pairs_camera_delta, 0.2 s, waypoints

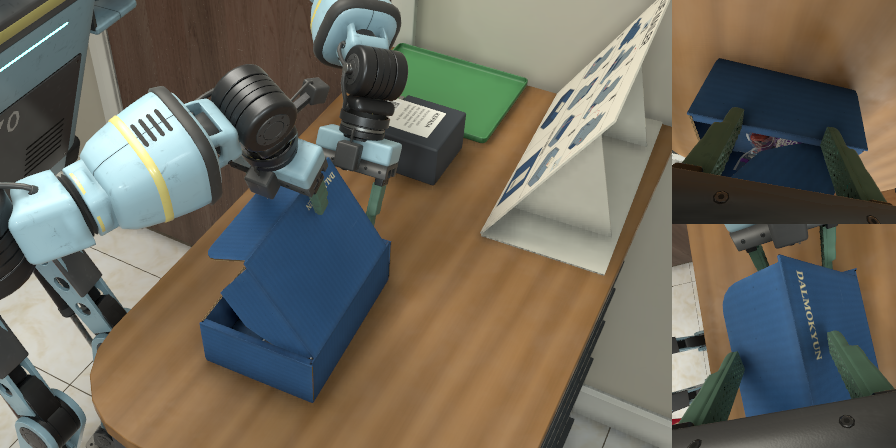R -58 -40 1112, 14 40 91, 89 35 -29, 75. L 10 -11 1246, -21 94 28, 90 29 -32, 70. Base. Camera 923, 0 -73 -68

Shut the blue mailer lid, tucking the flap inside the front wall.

R: position x=+1 y=+18 z=+15 rotation rx=+0.0 ry=-0.1 rz=+0.0 | L: position x=-1 y=+12 z=+10 rotation rx=+1.3 ry=+0.2 rz=-0.4 grip=+1 | base forward=+0 left=+0 turn_left=+0.0
